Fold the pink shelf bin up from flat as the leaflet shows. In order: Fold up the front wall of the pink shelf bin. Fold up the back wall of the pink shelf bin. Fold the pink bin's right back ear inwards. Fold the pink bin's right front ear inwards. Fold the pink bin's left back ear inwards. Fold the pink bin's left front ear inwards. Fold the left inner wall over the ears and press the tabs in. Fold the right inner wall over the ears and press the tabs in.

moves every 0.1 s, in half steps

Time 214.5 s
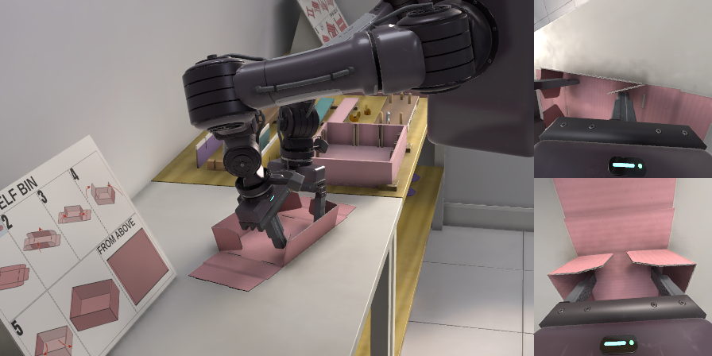C522 R506694664493599488586500448100e569588701 L501690631529593522452534419000e481592549

L503506498
L467506490
L438508475
L442508454
L458506439498502501500
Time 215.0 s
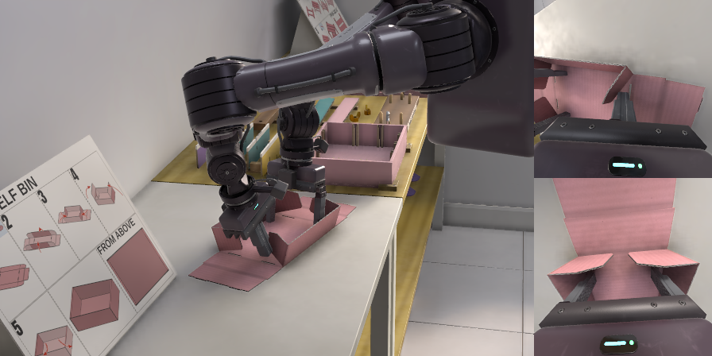C522 R506694664493599488586500448100e569588701 L492692625529593522452534419000e481591545

L458498439493504508500
L448486449487506515500e495470494
L443484453483508518500e495464504
L443486456483508518500
L444494455485508519500
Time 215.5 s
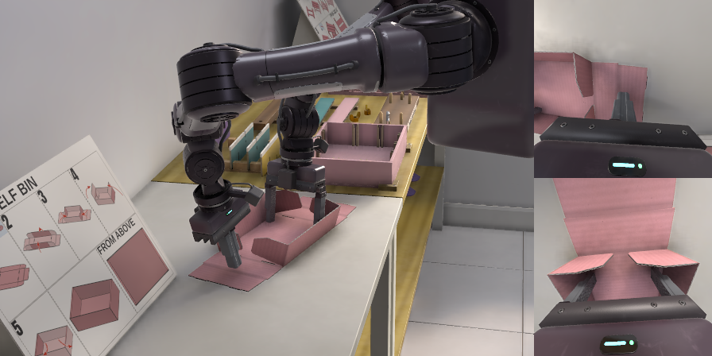C522 R506694664493599488586500448100e569588701 L477689611518598510443519420000e480585541

L448502452485508519500
L462516458483508518500
L479526473485508517500
L493518488491504512500
L499504496
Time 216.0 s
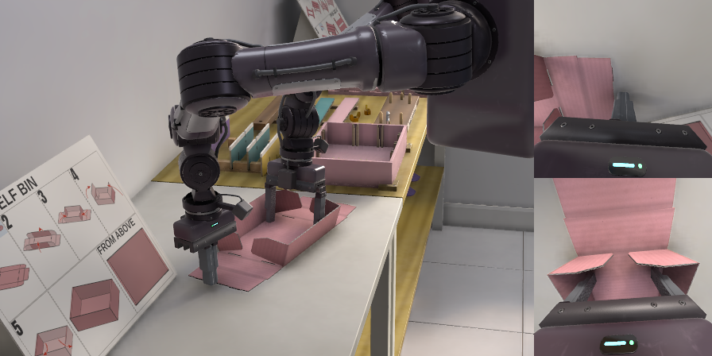C522 R506694664493599488586500448100e569588701 L468693602503600498437500423000e480584543

L502500499
hold
hold
hold
L502500503
hold
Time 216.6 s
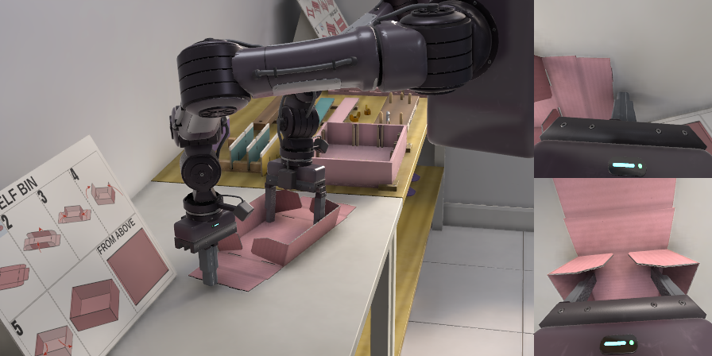C522 R506694664493599488586500448100e569588701 L468693602502600498437500422000e480584543

L504498502
hold
hold
hold
R506518501 L501510502
R506522498 L504520505
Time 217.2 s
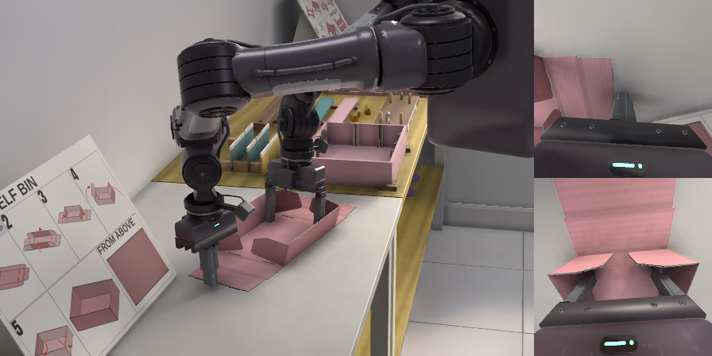C522 R506694664493599488586500448100e569588701 L468693602502600498437500422000e480584543

L505514506
L505504509
L507504512e499498516
L508502514503502500500
L508498514511502511500
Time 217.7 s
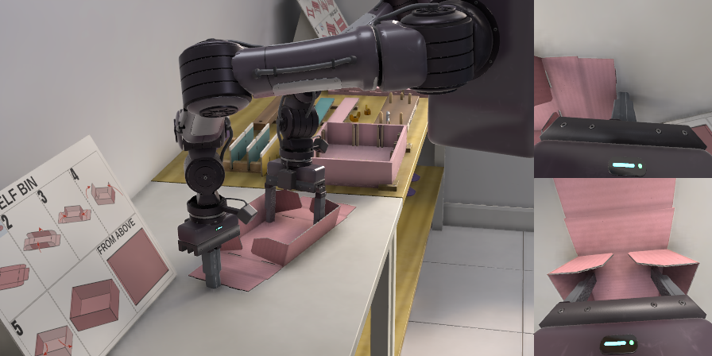C522 R506694664493599489586500448100e568588701 L469695603502600498437499422000e480585545

L505490509520500522500
L506484511526500528500
L508478514525500526500
L512474516521488511500
L516474521521478494500
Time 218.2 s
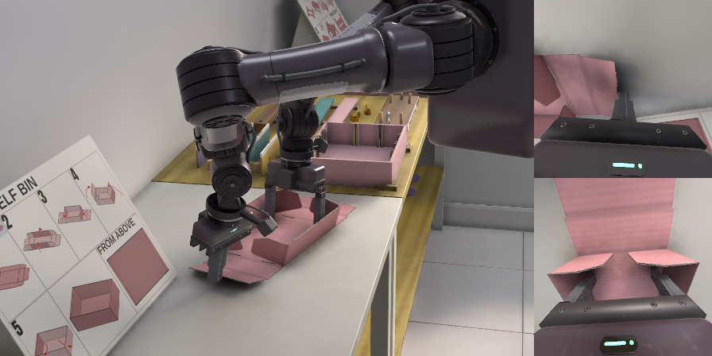C522 R506694664493599489586500448100e568588701 L470691604480597516441501420000e482584530

L516478523526482485500
L517482525531492481500e514502453
L518486526532498480500e516504455
L518492529528502478500e513510467
L516510528510504477500e497510510
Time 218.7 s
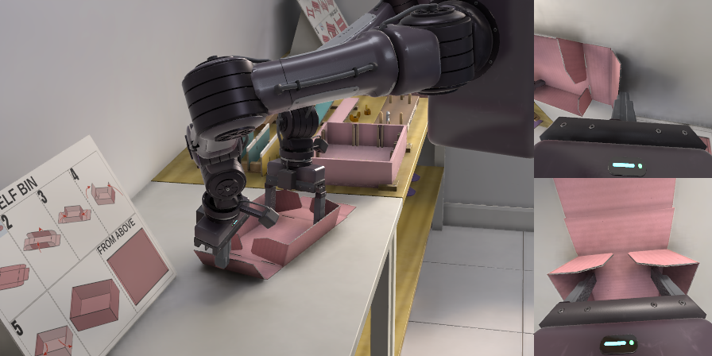C522 R506694664493599489586500448100e568588701 L474687609495592538451531419000e485585519

R506522498 L517520532493508475500e481508558
L520496535486512473500e478496570
L520462535485512474500e483482563
L525452542491506485500e488484550
L529460551e494486538
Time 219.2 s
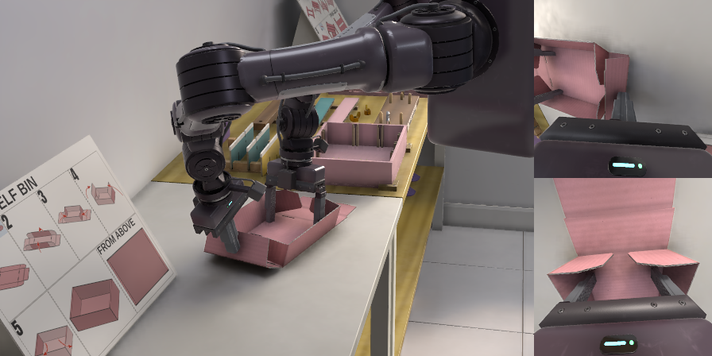C522 R506694664493599489586500448100e568588701 L479683618518594529451534420000e481583534

L533474555
L533490555500500500500
L527506548
L521514537
L512516519
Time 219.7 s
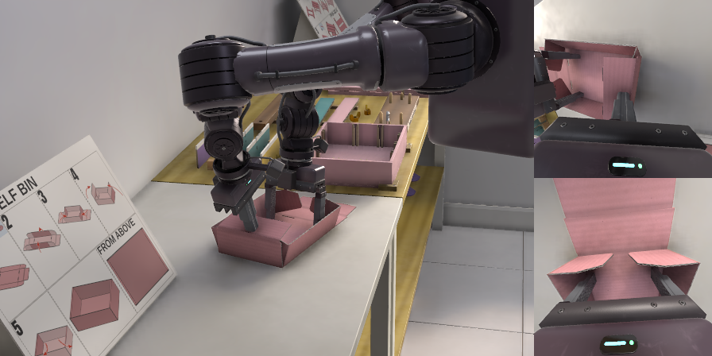C522 R506694664493599489586500448100e568588701 L487680632518594529451534420000e480584544

hold
L498512497
hold
R506514498
R504476502
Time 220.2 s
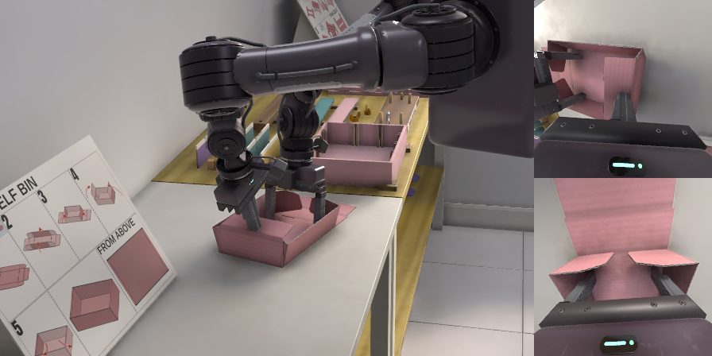C522 R507694664493599489586500448100e568588701 L488680633519594529451535420000e480584545

R507432509e520458520
R519412534e537446532
R535428551500500500460e550454535
R533474545500500500460
R519518528500500500460
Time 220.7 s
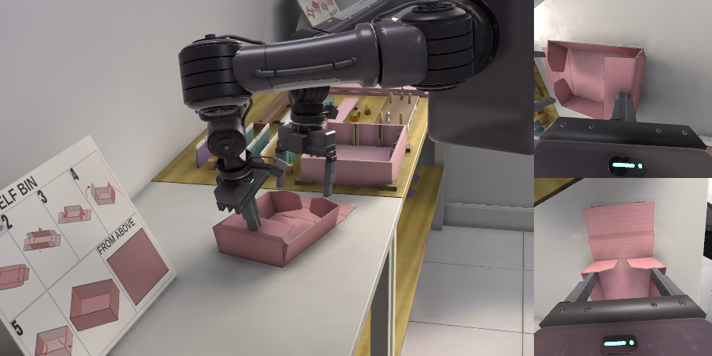C522 R512679673492599489586501448100e578578708 L488680633519594529451535420000e480584545

R509532511 L496510495
R501522502500500500467 L495506494
R503522498 L495502494
R506524498 L495500494
R507524499 L498502497
